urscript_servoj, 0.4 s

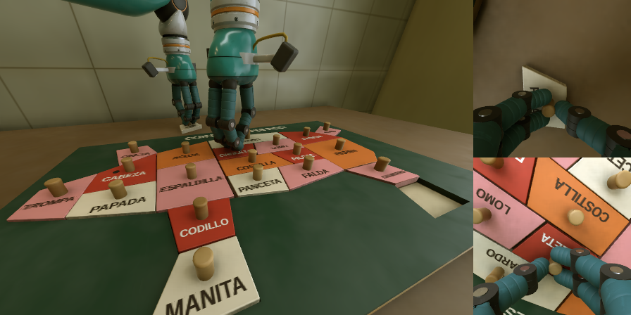R joints 117 39 -90 100 -81 76 117, 447 1 33, 0 0 -100, -83 56 0, 1, tips 0 -11 145, 12 7 147, -12 9 147. L joints 102 41 -72 61 88 -89 -92, 626 136 25, 0 0 -100, 69 73 0, 2, tips 0 11 145, 12 -9 147, -12 -9 146. Torso joints 426. Base. Head 0 28. Camera 193 0 133, 88 0 -47, 0 -100 0
servoj([2.0421, 0.6865, -1.5682, 1.7423, -1.4168, 1.3219, 2.0493]) # right
rq_move(253) # right
set_thumb([0.000, -0.011, 0.145]) # right
set_index([0.012, 0.007, 0.147]) # right
set_middle([-0.012, 0.009, 0.147]) # right
servoj([1.7815, 0.7072, -1.2525, 1.0561, 1.5408, -1.5525, -1.6016]) # left
rq_move(250) # left
set_thumb([0.000, 0.011, 0.145]) # left
set_index([0.012, -0.009, 0.147]) # left
set_middle([-0.012, -0.009, 0.146]) # left
set_torso([0.426])
set_base([0.000, 0.000, 0.0000])
set_head([-0.0011, 0.4896])

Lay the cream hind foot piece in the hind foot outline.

servoj([2.0430, 0.6875, -1.5686, 1.7445, -1.4173, 1.3223, 2.0507]) # right
set_thumb([0.000, -0.012, 0.145]) # right
set_index([0.012, 0.010, 0.146]) # right
set_middle([-0.012, 0.011, 0.146]) # right
servoj([1.8249, 0.7238, -1.2737, 1.0641, 1.5789, -1.5689, -1.5976]) # left
rq_move(255) # left
set_thumb([0.000, 0.006, 0.144]) # left
set_index([0.012, -0.004, 0.146]) # left
set_middle([-0.012, -0.004, 0.146]) # left
